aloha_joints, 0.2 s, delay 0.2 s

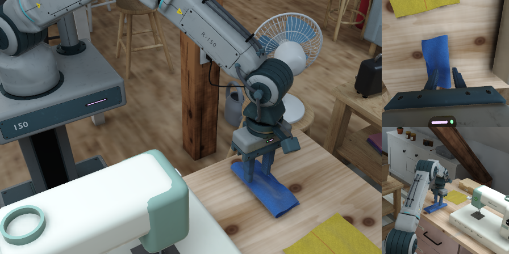R joints -32 54 -4 68 4 58 29, 619 326 817, 0 1 -100, -2 -100 -1, 35. Torso joints 454. Camera 1074 -101 1428, -67 39 -62, 51 86 -1
[-0.563, 0.947, -0.068, 1.189, 0.072, 1.006, 0.508, 0.32, 0.454]

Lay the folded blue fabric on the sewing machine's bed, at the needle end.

[-0.560, 1.005, -0.063, 1.190, 0.072, 0.946, 0.499, 0.32, 0.454]
